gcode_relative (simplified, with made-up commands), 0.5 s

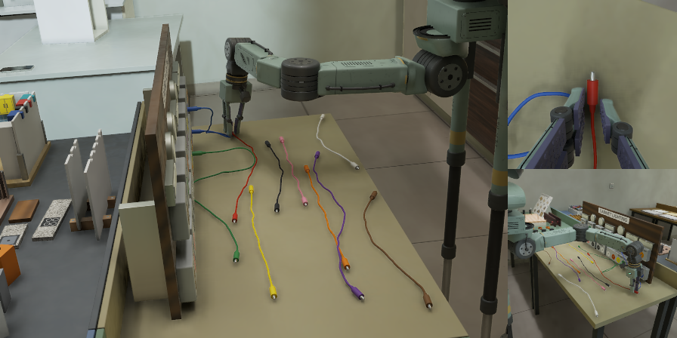R 743 -317 24, 15 -3 -99, -94 -31 -14, 17. Base. Camera 837 1567 723, -7 -91 -41, -99 11 -7

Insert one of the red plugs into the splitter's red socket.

G91 G1 X0.1 Y0.0 Z-4.0 A0.1 B-0.1 C0.0 S0.1
